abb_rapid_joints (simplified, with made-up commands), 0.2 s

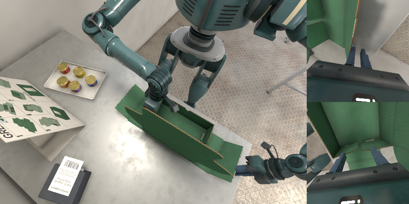R joints 67 21 -86 100 -112 89 -6, 404 -30 93, 1 0 -100, 100 -9 1, 75. L joints 55 71 -84 83 111 -43 -5, 470 388 38, 29 -42 -86, 7 91 -41, 16. Torso joints 449. Base. Camera 646 51 670, -41 -15 -90, -47 88 6
T_ROB_R: MoveAbsJ [66.9,20.8,-85.6,99.8,-112.3,89.4,-6.5], v10, fine, tool0;
T_ROB_R: g_MoveTo 75.3;
T_ROB_L: MoveAbsJ [55.4,71.1,-83.8,83.0,111.4,-42.8,-5.4], v10, fine, tool0;
T_ROB_L: g_MoveTo 16.1;
Set_torso [449.3];
Set_base [0.0,0.0,0.0];

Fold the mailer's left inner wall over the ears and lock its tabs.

T_ROB_R: MoveAbsJ [66.4,20.6,-86.1,99.1,-112.6,88.9,-6.8], v20, fine, tool0;
T_ROB_R: g_MoveTo 75.7;
T_ROB_L: MoveAbsJ [57.1,71.5,-84.2,88.6,107.5,-42.7,1.3], v200, fine, tool0;
T_ROB_L: g_MoveTo 25.1;
Set_torso [448.5];
Set_base [-0.1,-0.1,0.0];
